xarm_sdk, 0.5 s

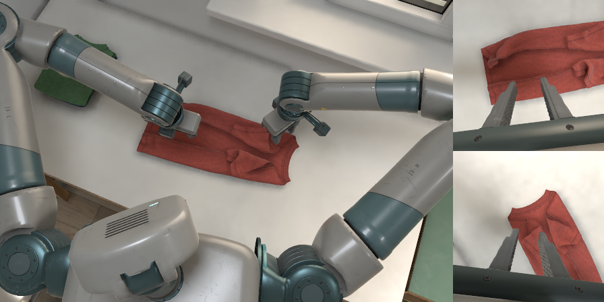R 461 -217 132, 7 -1 -100, -67 74 -5, 39. L 453 49 125, 21 -4 -98, -24 -97 -2, 47. Base. Camera 12 -102 1163, 35 2 -94, 8 -100 0
right.set_servo_cartesian([461.2, -216.9, 132.1, -177.0, 2.4, -138.0])
right.set_gripper_position(258)
left.set_servo_cartesian([452.8, 48.7, 125.1, -179.1, -12.4, -13.9])
left.set_gripper_position(310)
base.move(0.0, 0.0, 0.0)

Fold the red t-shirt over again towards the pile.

right.set_servo_cartesian([479.0, -233.1, 117.7, -179.9, 2.5, -157.9])
left.set_servo_cartesian([415.0, -68.6, 114.8, -178.3, -9.0, -13.5])
left.set_gripper_position(290)
